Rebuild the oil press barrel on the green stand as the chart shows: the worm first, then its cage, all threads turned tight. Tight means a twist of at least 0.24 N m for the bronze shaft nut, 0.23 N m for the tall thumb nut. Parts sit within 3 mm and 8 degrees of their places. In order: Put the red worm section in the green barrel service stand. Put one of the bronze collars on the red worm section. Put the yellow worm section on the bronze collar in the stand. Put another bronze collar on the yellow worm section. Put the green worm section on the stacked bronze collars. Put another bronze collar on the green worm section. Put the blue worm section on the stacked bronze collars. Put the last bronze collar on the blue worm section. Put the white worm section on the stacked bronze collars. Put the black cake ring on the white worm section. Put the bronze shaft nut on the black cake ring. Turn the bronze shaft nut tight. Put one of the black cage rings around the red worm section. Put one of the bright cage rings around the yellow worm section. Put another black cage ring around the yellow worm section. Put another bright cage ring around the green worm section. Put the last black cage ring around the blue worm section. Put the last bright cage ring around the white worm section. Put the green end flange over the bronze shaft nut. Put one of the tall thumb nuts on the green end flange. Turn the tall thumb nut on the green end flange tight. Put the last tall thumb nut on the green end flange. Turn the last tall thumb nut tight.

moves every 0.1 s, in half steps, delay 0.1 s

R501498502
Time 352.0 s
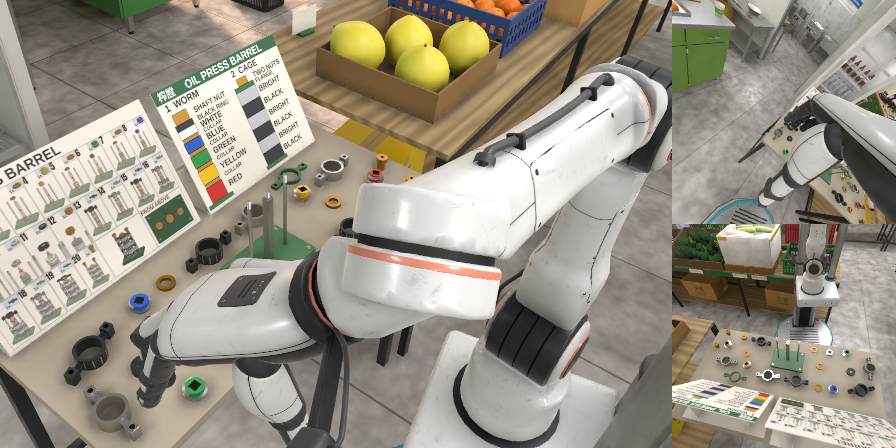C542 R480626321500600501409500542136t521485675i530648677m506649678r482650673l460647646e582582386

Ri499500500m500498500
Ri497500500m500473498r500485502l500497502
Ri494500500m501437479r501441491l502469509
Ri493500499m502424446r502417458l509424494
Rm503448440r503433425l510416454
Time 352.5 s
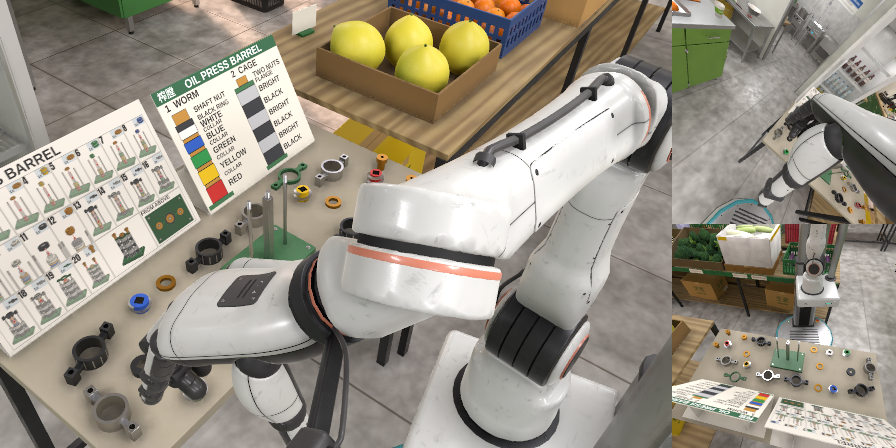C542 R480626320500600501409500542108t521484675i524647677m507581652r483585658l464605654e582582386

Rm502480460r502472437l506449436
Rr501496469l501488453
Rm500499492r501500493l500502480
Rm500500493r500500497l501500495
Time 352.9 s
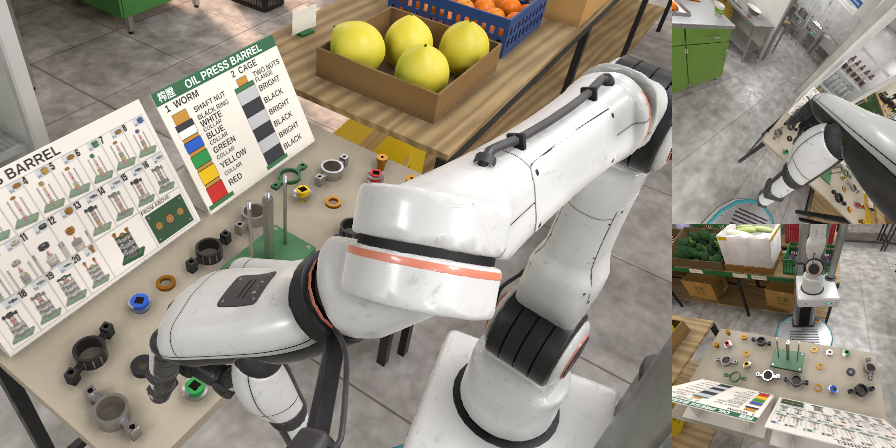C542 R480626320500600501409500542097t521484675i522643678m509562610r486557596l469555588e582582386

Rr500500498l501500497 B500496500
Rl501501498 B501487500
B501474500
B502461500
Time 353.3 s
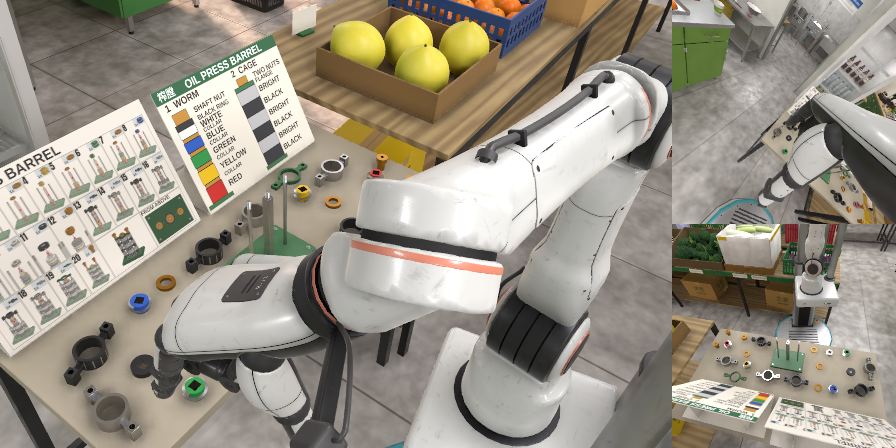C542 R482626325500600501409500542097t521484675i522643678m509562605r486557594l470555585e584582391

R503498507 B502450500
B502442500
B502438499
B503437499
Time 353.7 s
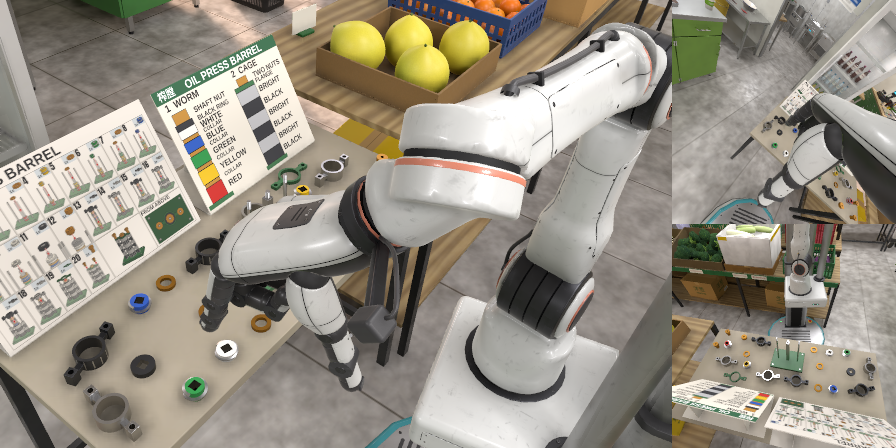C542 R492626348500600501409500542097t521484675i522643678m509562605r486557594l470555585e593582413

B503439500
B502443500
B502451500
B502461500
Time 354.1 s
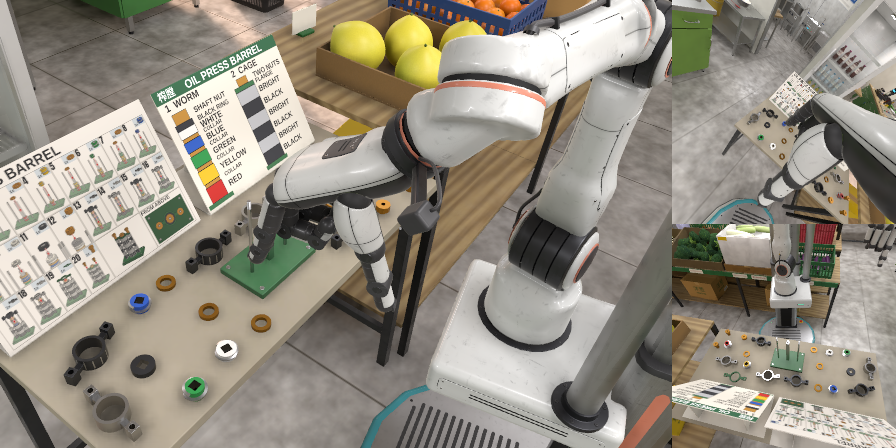C542 R501626371500600500409500542097t521484675i522643678m509562605r486557594l470555585e602582436

B501472500
B500486500
hold
hold
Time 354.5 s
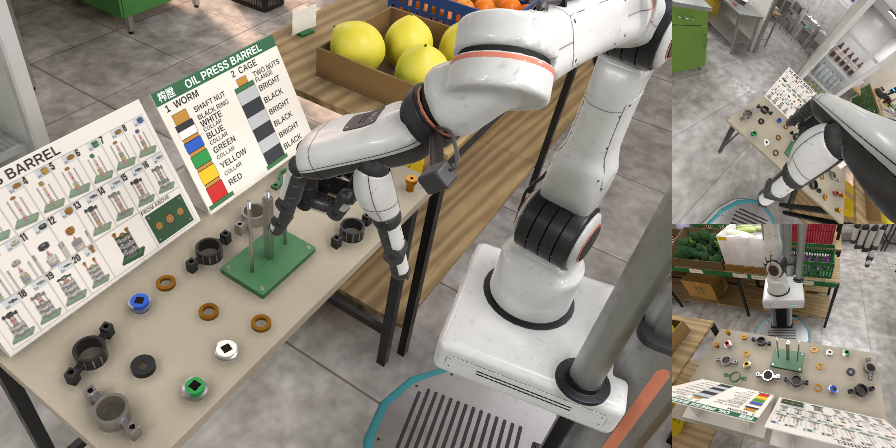C542 R504626378500600500409500542097t521484675i522643678m509562605r486557594l470555585e605582443

hold
hold
R503500507500502500500i500501500
R507510521502508499500t500506501i500496500
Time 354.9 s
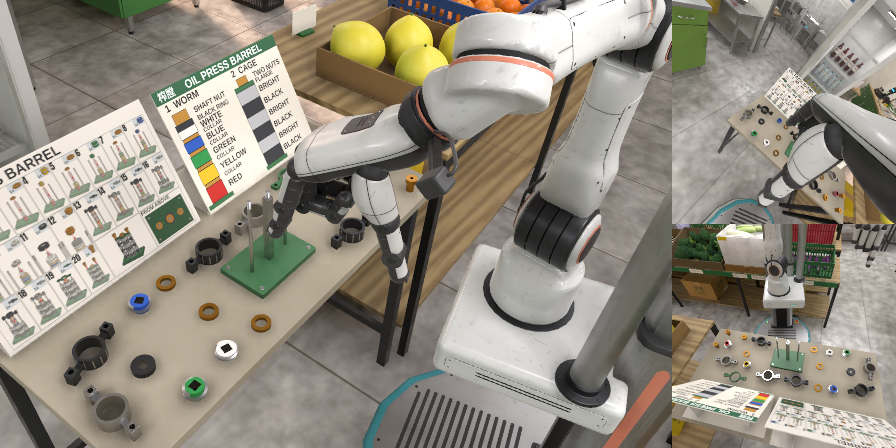C542 R504626378500600501409500542097t521484675i522643678m509562605r486557594l470555585e605582443

R514524540505516497500t500511501i500490500
R520534557507524497500t500514501i500488500
R525542568508528494500t500513500i500489500
R528548575510532493500t500512500i500488500
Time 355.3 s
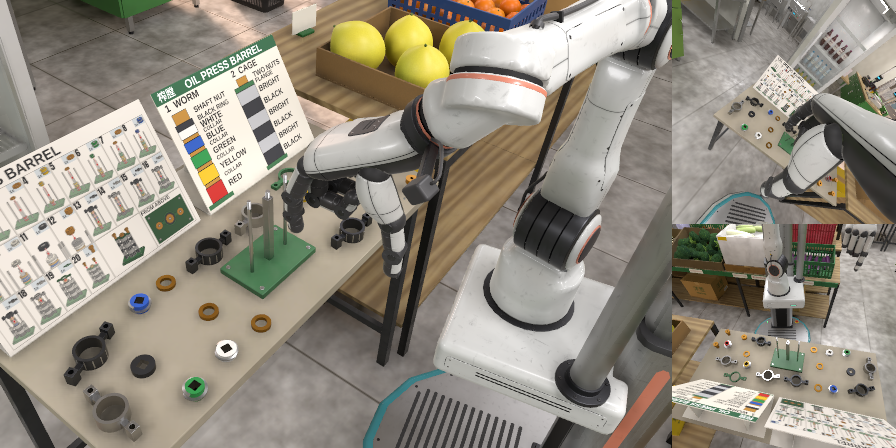C542 R508633389503600504417500556074t522500677i522630678m509562605r486557594l470555585e608583445

R528550580510534493500t500512500i500489500
R528552580508534494500t500512500i500489500
R526550580507532492500t500511500i500488494
R528550580507532492500t500509498i500488488
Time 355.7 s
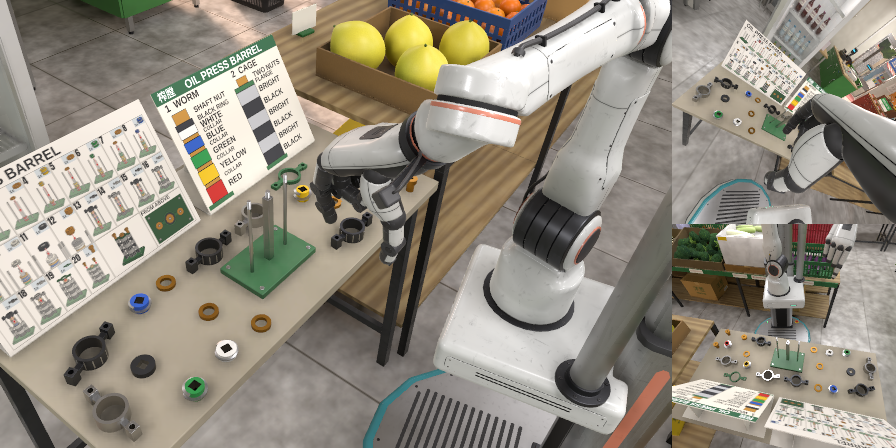C542 R515644405509599507434500575051t522515677i522613677m509562605r486557594l470555585e612583448

R528550580507534492500t500509493i500492487
R529550581506534495500t500510484i500497491
R527552582506534495500i501497493
R529550581505534496500t500503491
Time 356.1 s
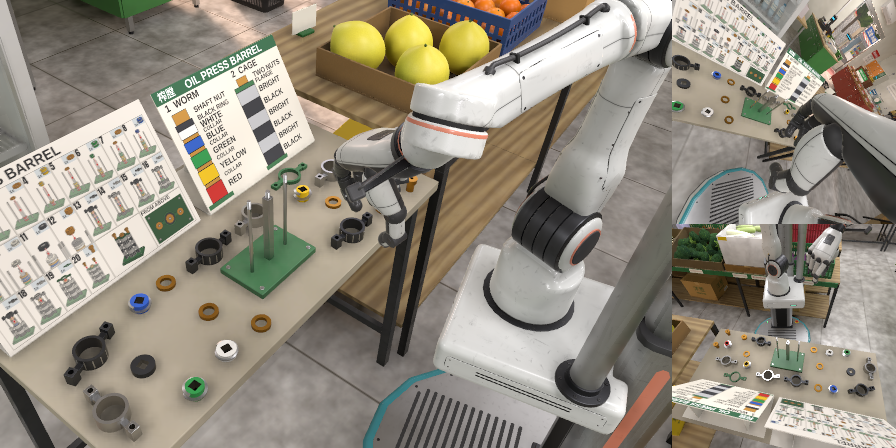C542 R521655422514599507454501589033t522528662i522604662m509562605r486557594l470555585e616584450

R530552583504534494500t501504495i500501504l500500499
R529550581505534496500t501506496i499499505m500500497r500501497l500500497
R527550582503534497500t500500501i500499498m500501500r500501500l500500499
R525548583504534498500t500501502i501495494m500500499r500500499l500500499
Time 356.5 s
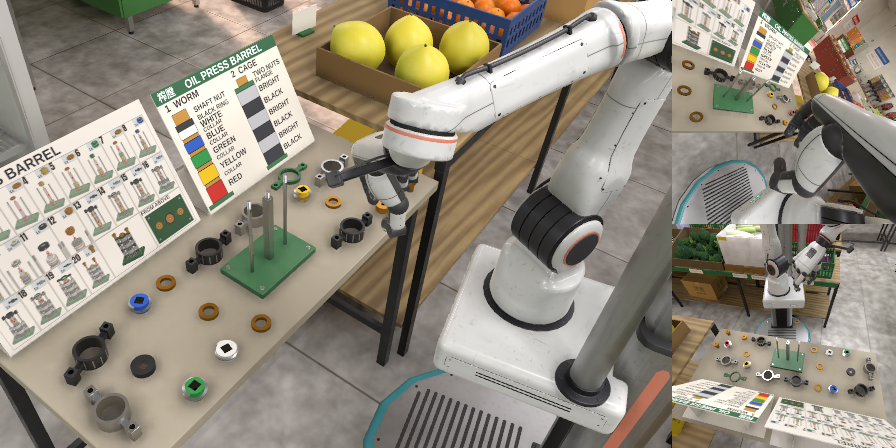C542 R528666439519598503478501598028t523533658i522602663m509562604r486557592l470556583e621585448

R523546587504534498500t500503502i502494495m500500496r500500496l501501497
R516544587504534498500t500506499i501494497
R509542591503532501500t500497498i499504500m500500503r500500503l500500502
R506540594503532503500r500500503l500499504
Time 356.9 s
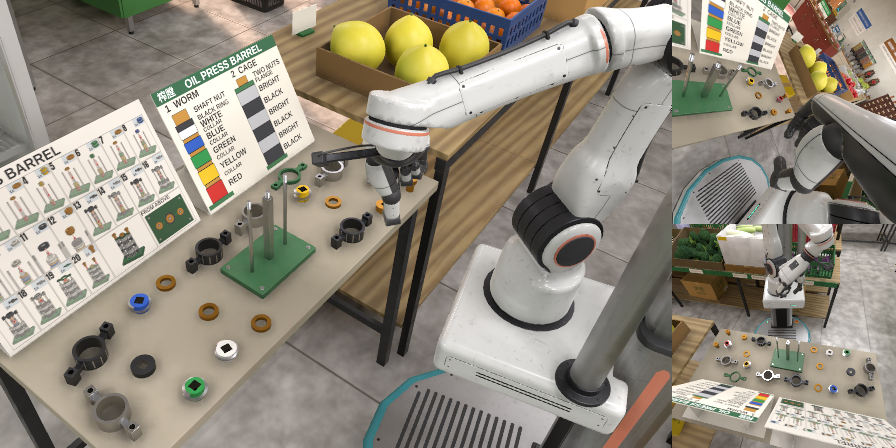C542 R532676457520598498503502600023t523535658i524597658m509562601r486557590l470556581e621584443

R504538595505534502500r500500503l500500503
R505538592505534502500r500500501l501500501
R505540592504534505500
R507540591504532505500r500500501
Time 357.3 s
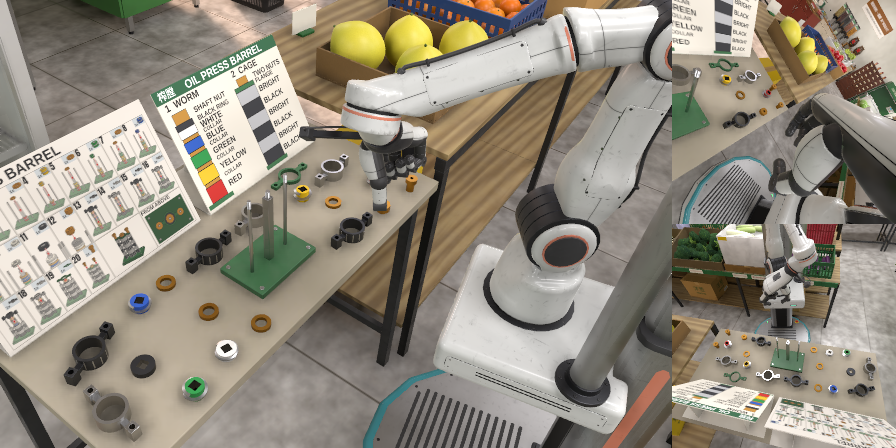C542 R533685477517598493528502596031t523530658i523602659m509562605r486557593l470556585e614583439

R505538592507532506500
R505538592507534506500
R507538591507534506500
R507538591508532507500
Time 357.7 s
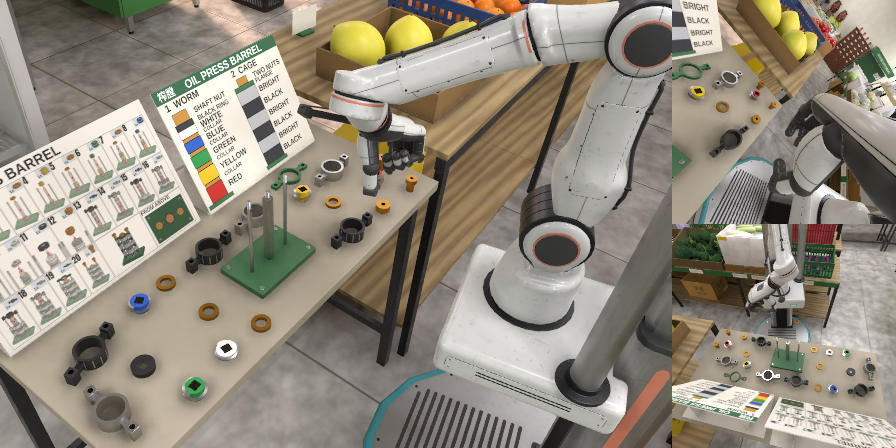C542 R534693496512599491551502586031t523530658i523602659m509562605r486557594l470556585e602582440

R505540592510532507500
R506538590510532507500
R506538590510534508500
R506538590512534508500
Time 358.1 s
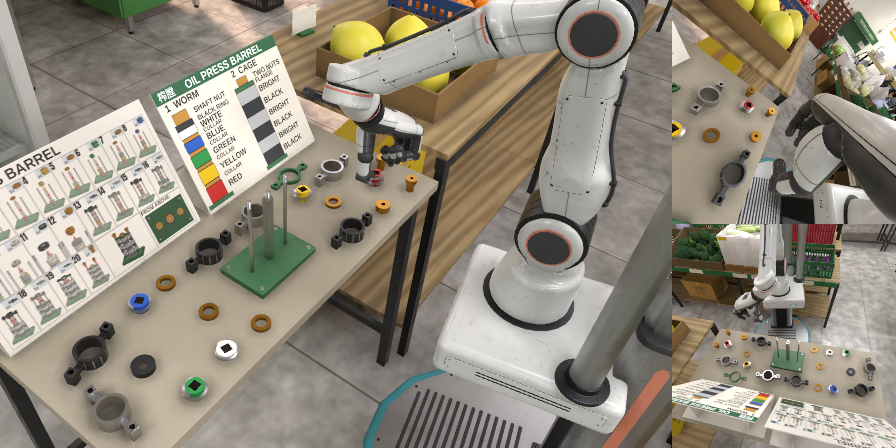C542 R536702516505600494570501571031t523530658i523602659m509562605r486557594l470556585e589584448

R506540588512532508500
R506540588512532508500
R506540588514534507500
R506542588517534508500
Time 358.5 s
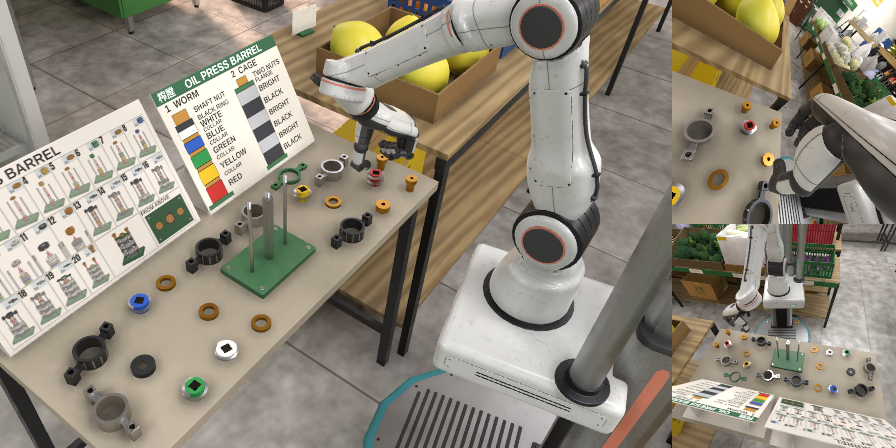C542 R537711535499600501586500551031t523530658i523602659m509562605r486557594l470556585e578588459

R505546582517532508500
R505550568514528507500
R505552553513524505500
R504546533510514502500
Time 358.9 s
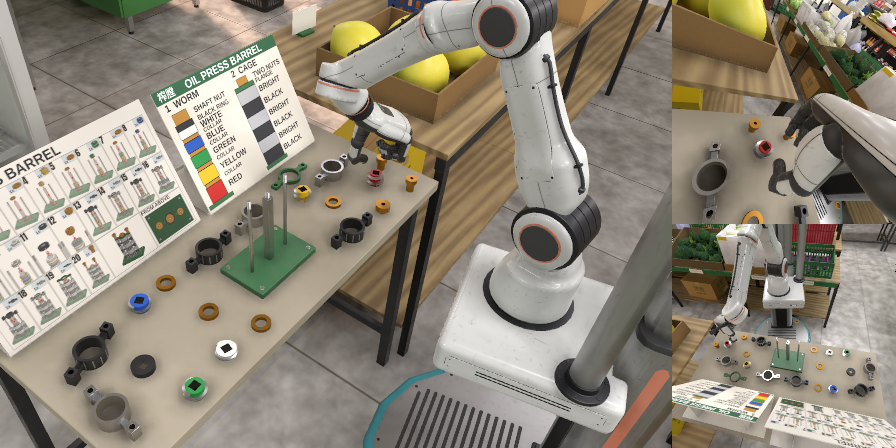C542 R538721550496599511595500532031t523530658i523602659m509562605r486557594l470556585e569595471

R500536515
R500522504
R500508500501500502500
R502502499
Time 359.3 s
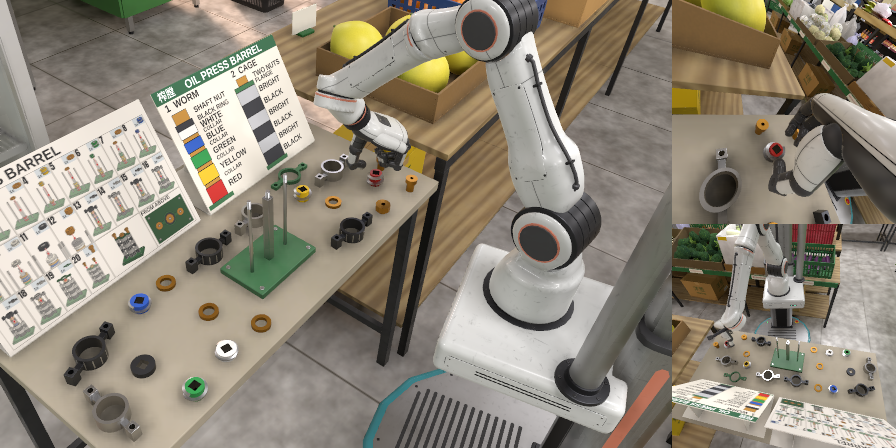C542 R538727553497599513595500530031t523530658i523602659m509562605r486557594l470556585e567598474

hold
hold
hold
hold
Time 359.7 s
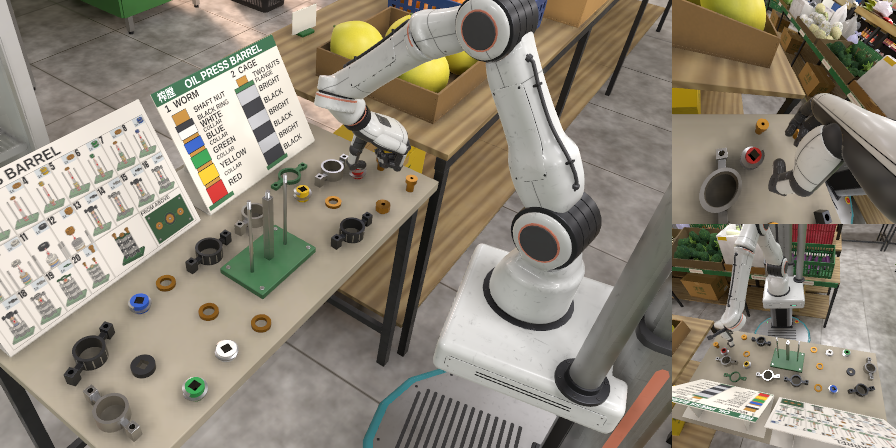C542 R538727553496599513596500529031t523530658i523602659m509562605r486557594l470556585e567598474

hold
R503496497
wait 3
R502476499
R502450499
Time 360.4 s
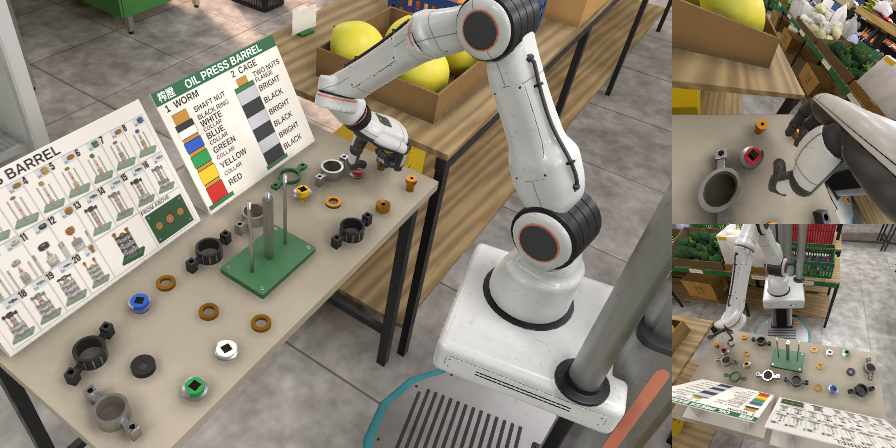C542 R538727552496599512596500530031t523530658i523602659m509562605r486557594l470556585e567597473

R502438499
R502446499
R500466500
hold
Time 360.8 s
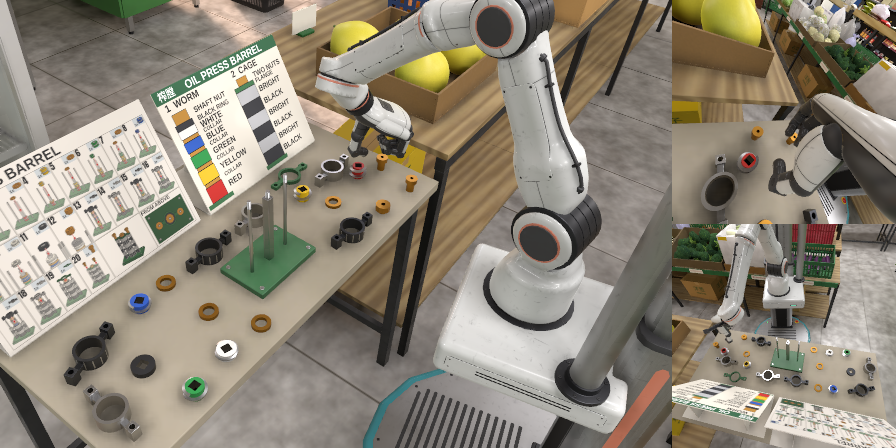C542 R538715552496599513596500530031t523530658i523602659m509562605r486557594l470556585e572593469

R502500499
hold
hold
Rt501497505i499506507
Rt501485515i498520517
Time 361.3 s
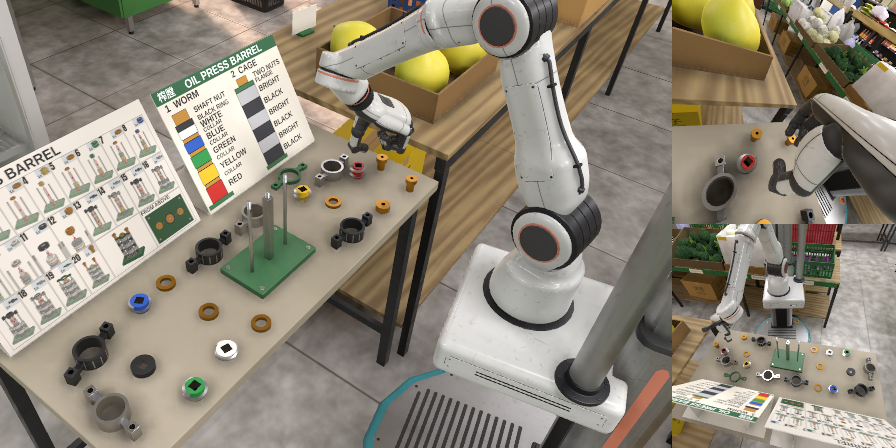C542 R538714552496599513596500530031t523530658i523603659m509562605r486557594l470556585e572593470

Rt500468518i499535517
Rt502463511i501531508
Rt500472502i501516501
Rt498487499i501508499
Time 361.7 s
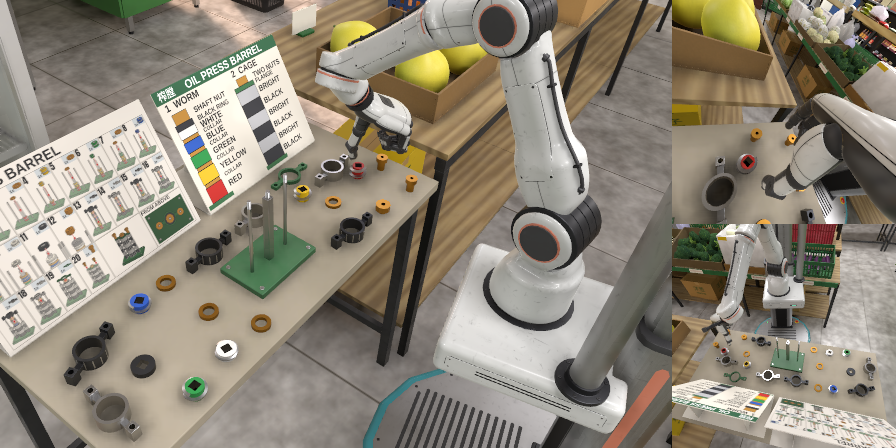C542 R538714552496599513596500529088t524493677i521641678m509562605r486557594l470556585e571593470

Rt497495499i500506499
hold
hold
hold
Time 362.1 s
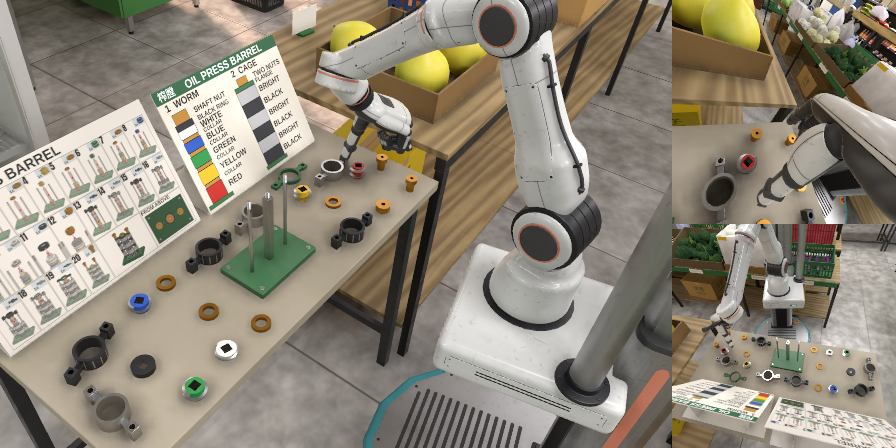C542 R538714552496599513596500529099t522484675i522647677m509562605r486557594l470556585e571593470

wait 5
R502492499
R502456499
R502416499
R501396497
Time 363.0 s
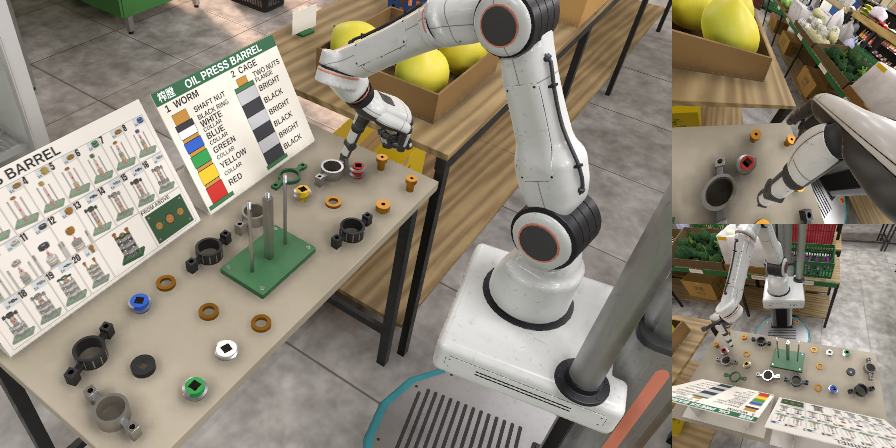C542 R538708553496599513596500530099t521484675i522647677m509562605r486557594l470556585e575591466

R501398497
R500398500
R500398500
R500396500
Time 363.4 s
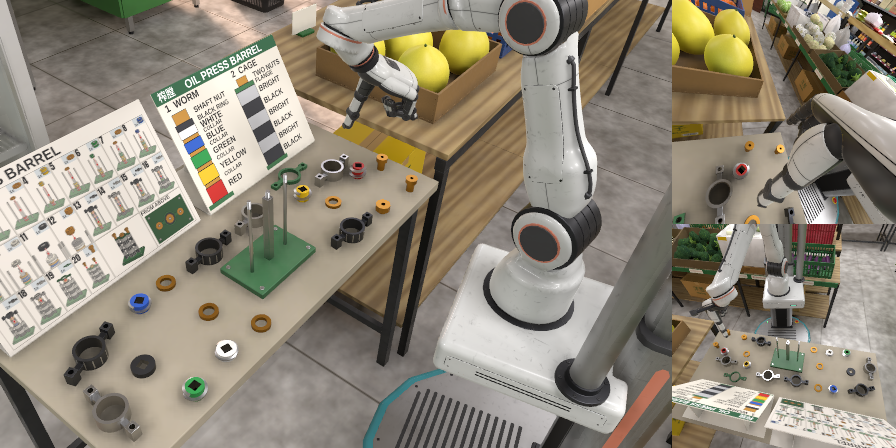C542 R538686552496599513595500530099t521484675i522647677m509562605r486557594l470556585e581588461

R502396499
R502396499
R500398500
R500398500
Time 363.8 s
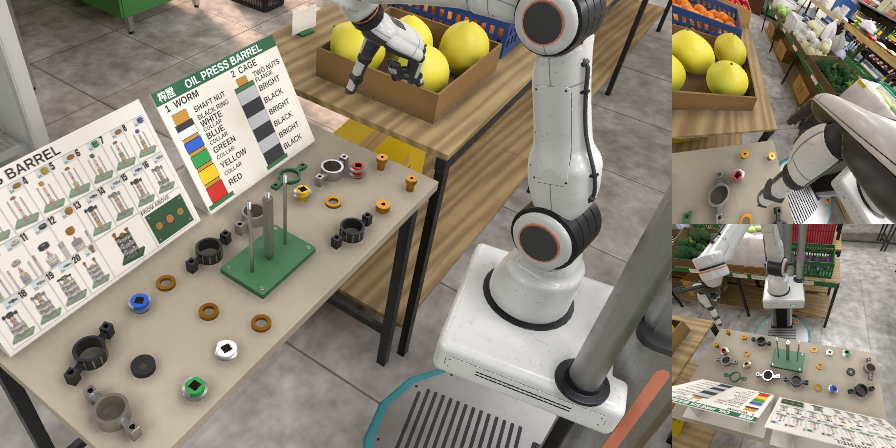C542 R538667552496599513596500530099t521484675i522647677m509562605r486557594l470556585e584586458

R500404500
R502440499
hold
hold
